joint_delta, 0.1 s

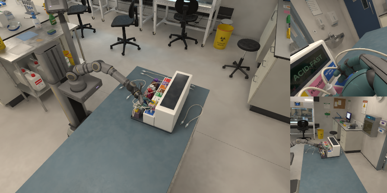R joints -24 61 -30 58 97 -21 16, 791 33 1009, 92 25 -31, 27 -96 0, 35, tips 13 16 104, 20 65 105, 5 63 105. Torso joints 526. Base. Camera 1163 -719 1977, -34 60 -72, 87 49 -1

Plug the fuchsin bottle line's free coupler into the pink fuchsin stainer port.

R421443408637399537653498t500501500i500497501m501501500 B500500500
